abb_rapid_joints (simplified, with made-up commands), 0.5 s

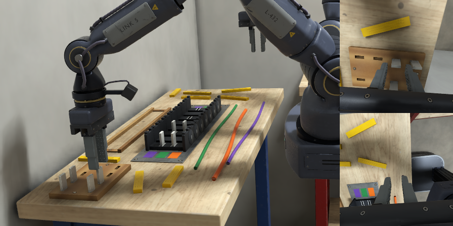R joints 10 -8 -8 117 -22 66 -99, 297 -360 172, 0 -1 -100, -100 2 0, 20. L joints 18 38 -4 74 -18 62 -14, 526 416 62, 0 0 -100, 1 100 0, 34. Torso joints 505. Base. Camera 42 1360 421, 31 -92 -25, -95 -30 -8
T_ROB_R: MoveAbsJ [10.0,-7.7,-8.3,116.7,-22.4,66.0,-99.1], v10, fine, tool0;
T_ROB_R: g_MoveTo 20.3;
T_ROB_L: MoveAbsJ [18.1,37.9,-4.1,74.3,-18.3,61.9,-13.7], v10, fine, tool0;
T_ROB_L: g_MoveTo 33.9;
Set_torso [504.6];
Set_base [0.0,0.0,0.0];

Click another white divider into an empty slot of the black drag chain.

T_ROB_L: MoveAbsJ [18.8,40.0,-4.4,75.5,-18.5,58.5,-13.4], v60, fine, tool0;
T_ROB_L: g_MoveTo 0.0;
Set_base [-0.2,0.2,0.0];
